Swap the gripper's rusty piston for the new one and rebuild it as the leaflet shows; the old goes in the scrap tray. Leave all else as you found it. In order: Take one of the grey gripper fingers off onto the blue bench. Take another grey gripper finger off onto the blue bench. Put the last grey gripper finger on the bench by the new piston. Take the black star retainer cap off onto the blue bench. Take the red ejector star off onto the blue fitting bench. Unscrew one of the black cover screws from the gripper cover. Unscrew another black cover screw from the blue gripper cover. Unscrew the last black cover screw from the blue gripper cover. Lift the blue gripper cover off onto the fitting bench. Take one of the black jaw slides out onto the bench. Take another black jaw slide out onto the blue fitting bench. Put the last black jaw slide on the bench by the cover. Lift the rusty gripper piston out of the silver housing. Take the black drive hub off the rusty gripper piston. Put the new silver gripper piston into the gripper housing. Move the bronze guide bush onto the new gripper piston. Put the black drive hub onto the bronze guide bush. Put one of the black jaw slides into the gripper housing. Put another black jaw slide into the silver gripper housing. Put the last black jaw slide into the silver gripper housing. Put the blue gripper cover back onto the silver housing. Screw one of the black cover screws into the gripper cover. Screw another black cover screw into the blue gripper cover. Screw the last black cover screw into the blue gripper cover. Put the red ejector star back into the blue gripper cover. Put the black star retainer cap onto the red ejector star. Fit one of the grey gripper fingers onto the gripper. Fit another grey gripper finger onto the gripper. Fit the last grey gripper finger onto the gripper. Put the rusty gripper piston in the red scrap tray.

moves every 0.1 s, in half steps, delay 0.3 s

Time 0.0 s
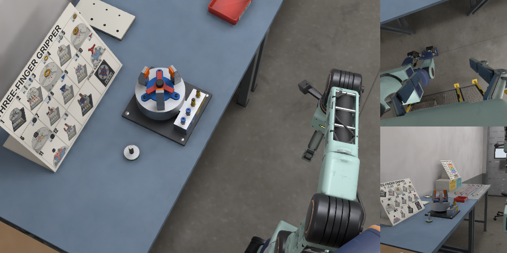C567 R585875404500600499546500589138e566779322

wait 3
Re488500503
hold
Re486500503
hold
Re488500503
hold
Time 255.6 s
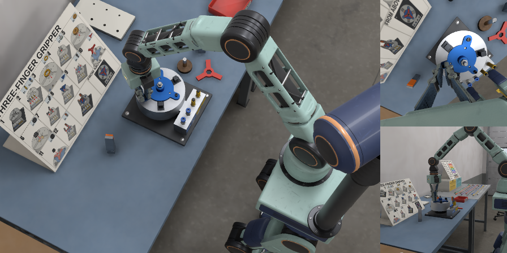C567 R468929459501600499592500539008e532804433

R500502502500610500500
R500502502502608498500
R500502502502600498514e484502477
R500502502502562500508
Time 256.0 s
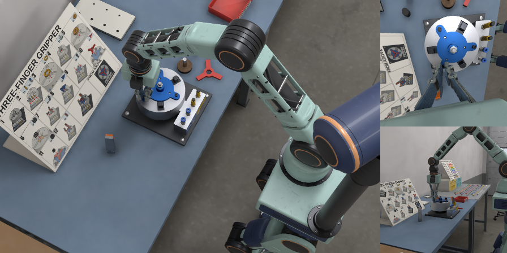C567 R468929459500600499592499461008e528803427

R500502502500524500500
hold
R500500500500492500500
R502498500500454500500
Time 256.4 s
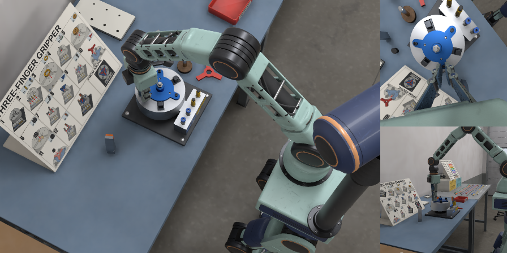C567 R468929459500600500548500412015e526803422

R502500500500414500500
R500500500500394500500
R500500500500392500500
R500500500500392500500
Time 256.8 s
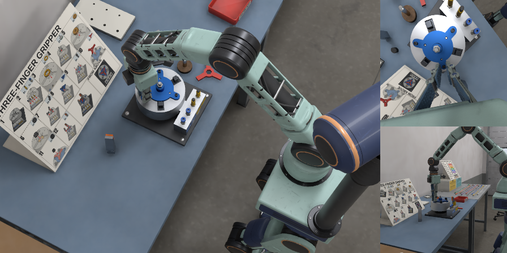C567 R468929459501600500558499418016e526803423

R500500500500394500500
R500500500498392500500
R500500500498392500500e519504537
R500500500500392500500
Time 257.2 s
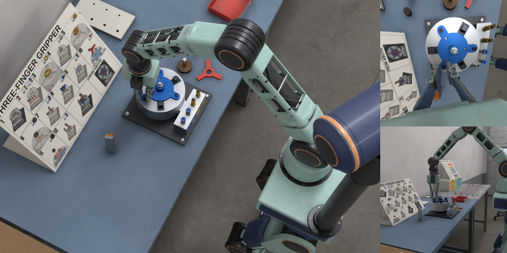C567 R468929459501600500599499484016e529803429

R500500500500394500500
R500502498500392500500
R500502500500392500500
R500500500498392500500
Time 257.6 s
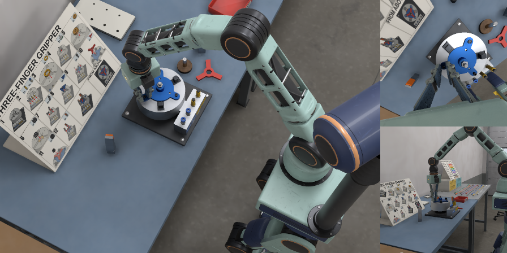C567 R468929459501600500580499560016e533804436

R500498500498394500500e521514537
R500500500500394500500
R500502500500394500500
R500500500500394500500
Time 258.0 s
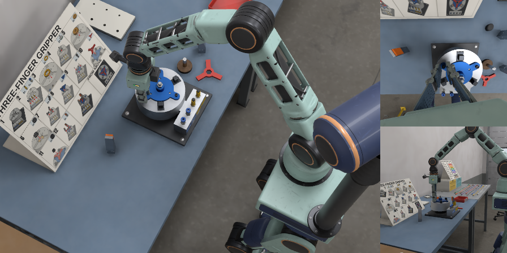C567 R468929459501600500511500599016e536805442

R500500500500394500500
R500500500500392500500e517520537
R500500500500394500500
R500500502500392500500
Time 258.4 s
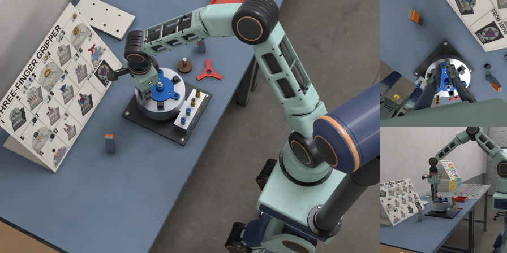C567 R468929459501600500436500577016e539808449

R500500500498392500500
R500500500498392500500
R500502500500394500500
R500502498500392500500e514528531
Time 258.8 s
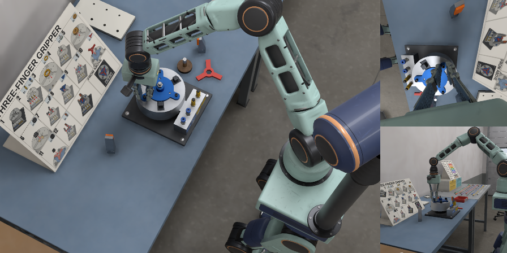C567 R468929459501600500400500508016e542812456

R500500500500400500500
R500500502500436500500
R500500500
R500500498
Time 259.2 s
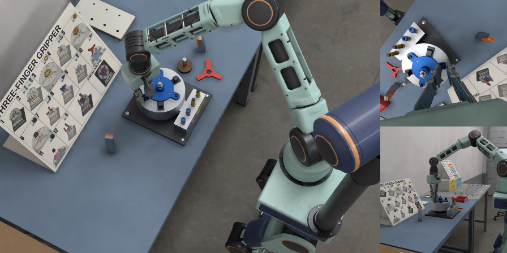C567 R468929458500600500425500433016e545818462

hold
R500500500500500500484
hold
hold
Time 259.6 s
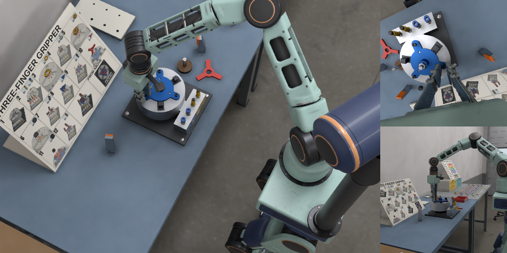C567 R468929459500600500447500415016e546820465

hold
R500500500500508500500
R500500500500546500500
R500500500500586500500
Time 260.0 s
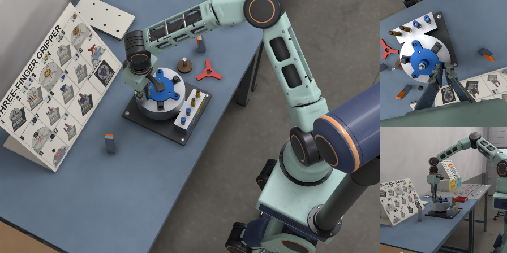C567 R468929459500600500447500415008e546820464

R500500500500604500500
R500500500500608500500e488478473
R500502500500610500500
R500502500500610500500
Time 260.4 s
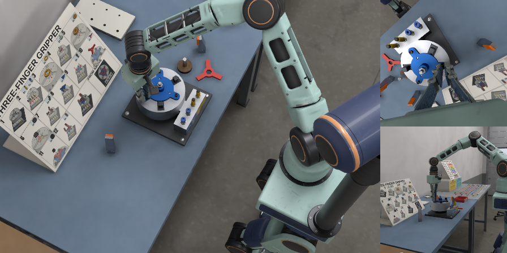C567 R468929459500600500422500437008e545817462

R500502500502610498500
R500502498502610498500
R498502500500608500500e484484471
R498502500500608500500
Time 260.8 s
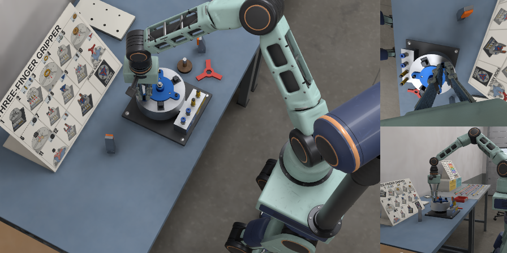C567 R468929459500600499401500513008e543812456

R498502500500608500500
R498502500502608500500
R498502500500608500500
R498502500500610500500e486490473
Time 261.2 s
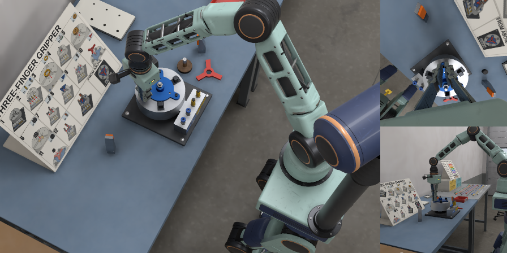C567 R468929459500600499442501581008e539808449

R498502500500608500500
R498502500500608500500
R498502500502608500500
R498500500502602500500
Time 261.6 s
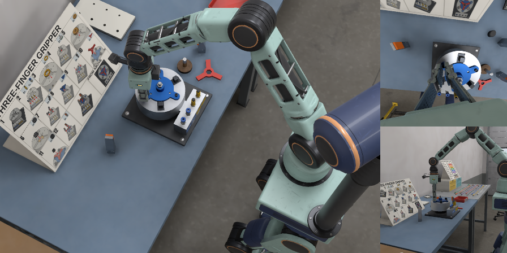C567 R468929459500600499519501598008e536805442

R498500502500564500500
R498500502500524500500
hold
hold
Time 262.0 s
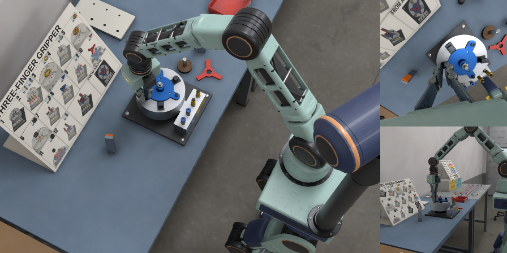C567 R468929459501600500583500556008e532804435

R498502502500538500500
R498502502500578500500
R498502502502592500500
R498502502502594500500
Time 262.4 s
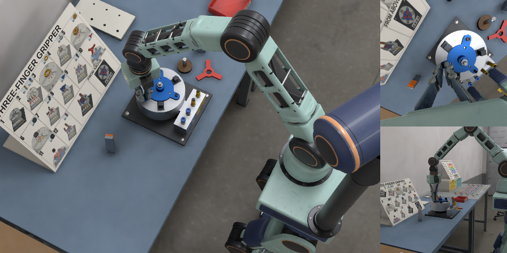C567 R468929459501600500589499546008e532803434

R500502502502594500500e489498479
R500502502500594500500
R500502502500596500500
R500502502500596500500
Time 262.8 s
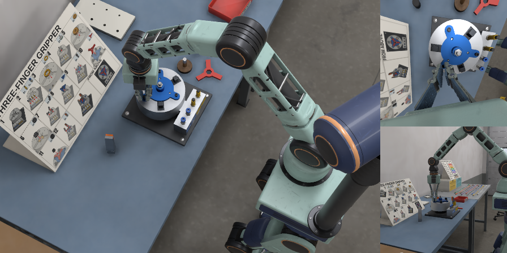C567 R468929459501600500599499485008e529803429

R500502502502594498500
R500502502502594498500
R500502502502594498500
R500502502502588500500
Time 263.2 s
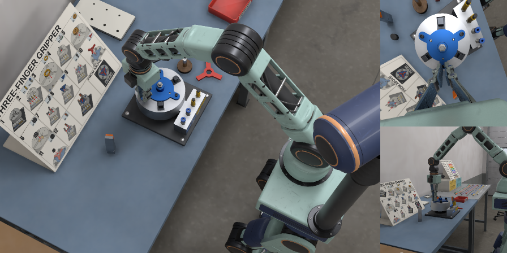C567 R468929459500600499565499424008e527803424

R500500502502556500500
hold
R500500502500502500500
hold
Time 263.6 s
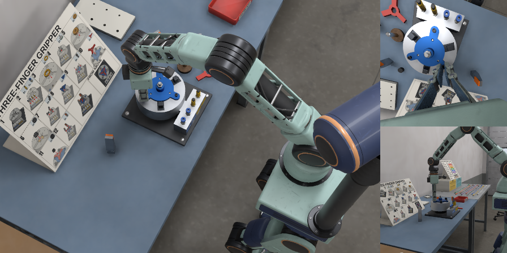C567 R468929459501600500501500400008e523804418

R500500502500500500514
R500500502500500500508
R500502498500498500500
hold
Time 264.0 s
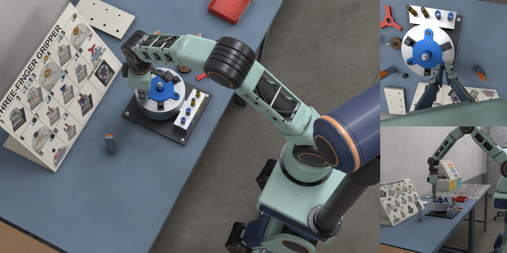C567 R468929459501600500492500400008e523804417

R500500498500492500500
R500500500500454500500
R502500502500412500500
R500500500500392500500e520496535
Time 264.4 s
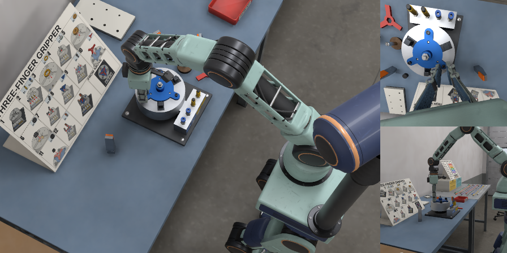C567 R468929459501600500492500400016e523804417

R500500500500390500500
R500500500500390500500
R500500500498390500500
R500500500498390500500
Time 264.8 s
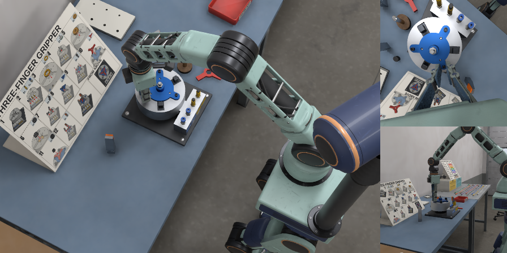C567 R468929459501600500545500411016e525803422

R500500500500390500500
R500500500500390500500
R500500500500390500500
R500500500498388500500e519506539
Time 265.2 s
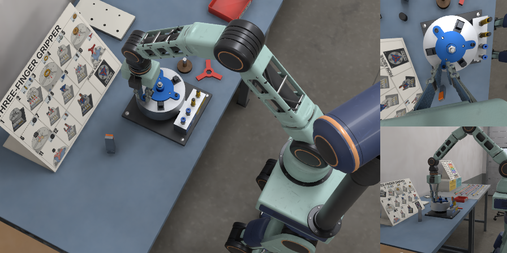C567 R468929459501600500596499473016e529803428

R500500500498390500500
R500500502500392500500
R500502498500388500500
R500502498500388500500
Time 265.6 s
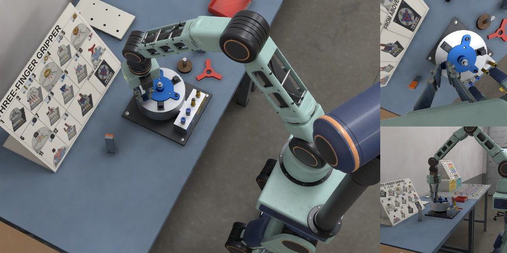C567 R468929459501600500585499553016e532804435

R500500500500390500500
R500500500500392500500e519514537
R500500500498390500500
R500500502498388500500
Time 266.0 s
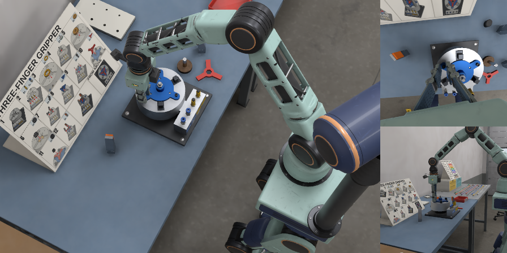C567 R468929459501600500518500598016e535805441

R500500500500388500500
R500500500500390500500
R500500500500392500500
R500500500500390500500
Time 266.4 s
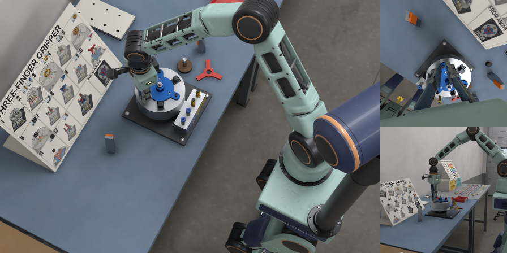C567 R468929459501600499440501580016e539809449

R500500498500390500500e516526535
R500500500500390500500
R500502502500392500500
R500502500500390500500
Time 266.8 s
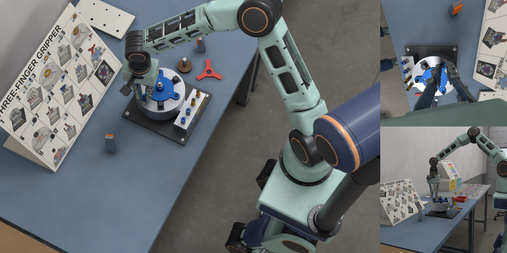C567 R468929459501600500401501510016e542812455

R500500500498396500500
R500500500498434500500
hold
hold
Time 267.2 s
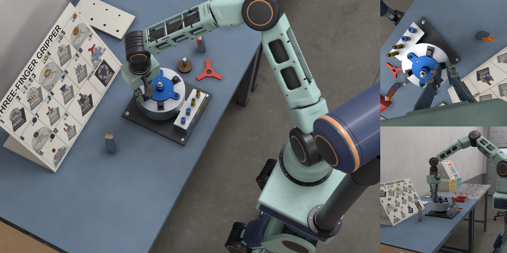C567 R468929459500600500425500434016e545818462

hold
hold
R500500500500500500484
hold
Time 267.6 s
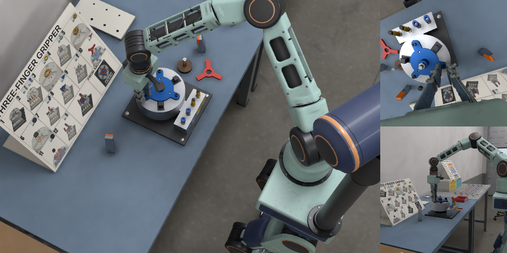C567 R468929459500600499447500415016e546820464

hold
hold
R502498500500506500500
R502498500500540500500e498492494
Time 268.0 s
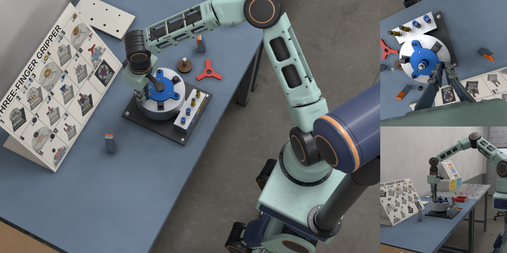C567 R468929459500600499447500415010e546820464

R502500500500574500500
R500500500502592500500
R500500500502594498500
R500500498500596498500
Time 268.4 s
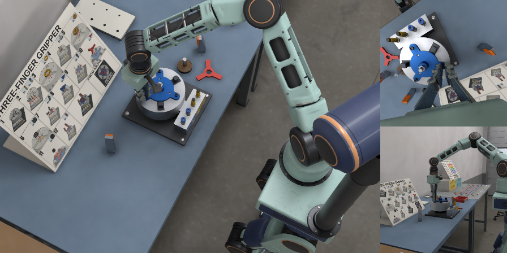C567 R468929459500600499431499428009e546819464

R500500498500596500500
R500500498500594500500e490482477
R500500498500594500500
R498500498500594500500
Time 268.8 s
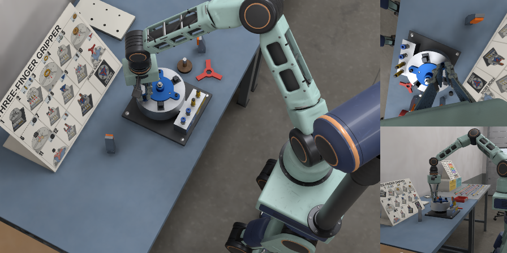C567 R468929459500600499401500490009e543814458

R498500498500594500500
R498500498500594500500
R498500500500588500500
R498498500500554500500
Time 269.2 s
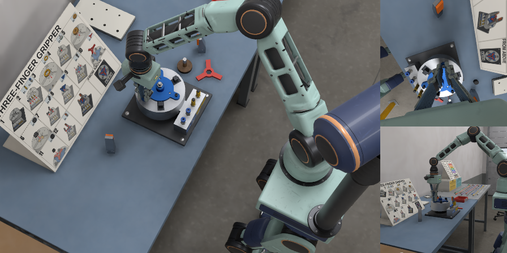C567 R468929459500600500418500557009e541810453

R496498500500520500500
hold
hold
R496500500500538500500e498498494
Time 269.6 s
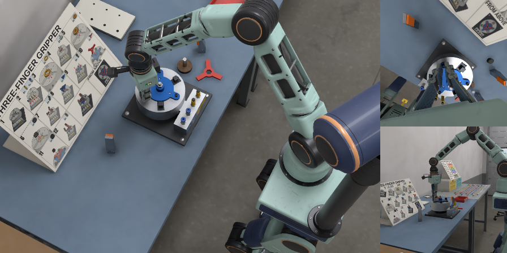C567 R468929459500600499456501590009e539807447

R498500500500578500500
R496500500502592500500
R496500500502592500500
R496498502502594500500
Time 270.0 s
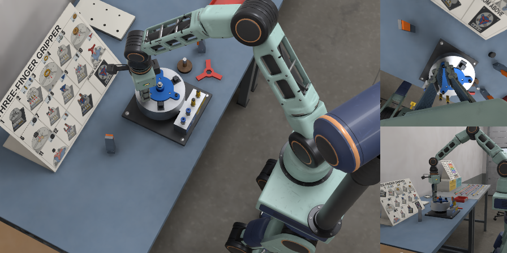C567 R469929459501600499476501597009e538807446

R496498502500594502500
R498498502502594502500
R498498502502594500500
R498498502502596500500e489496479
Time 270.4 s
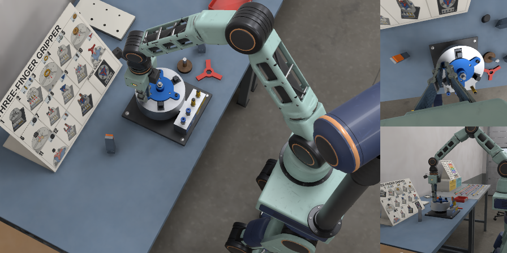C567 R469929459501600499544500590009e535805440

R498498502502596500500
R498498504500594500500
R500500502500588500500
R500500502502554500500
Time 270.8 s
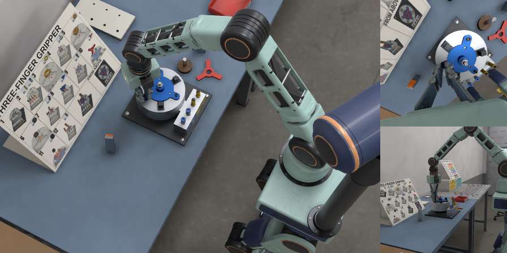C567 R468929459501600500592499539009e532804435

R500500500502520500500
hold
hold
R500500500500542500500
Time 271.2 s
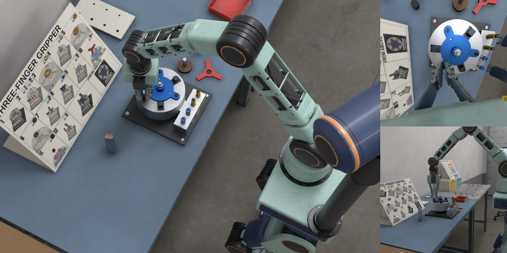C567 R468929459501600500599499490008e530803430

R500500500500586500500
R498500500500602500500
R498500500500598500500
R498500500502574500500
